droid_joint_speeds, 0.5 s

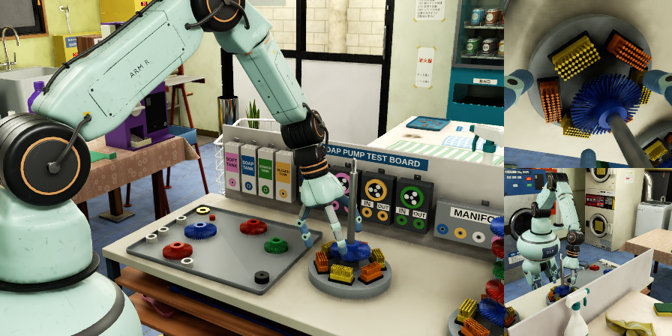R joints 16 45 94 -31 31 93, 510 -228 839, 4 -32 -95, 13 -94 32, 113, tips 0 -65 147, 56 33 146, -56 33 147. Torso joints 290. Base. Camera -434 -653 1359, 78 53 -33, 56 -83 -2

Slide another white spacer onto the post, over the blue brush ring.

[-0.25, -0.14, 0.16, 0.04, 0.06, 0.21, 0.44, 0.000, 0.028, 0.000, -0.036, -0.021, 0.000, 0.033, -0.019, 0.000, 0.000, 0.000, 0.000, 0.000]
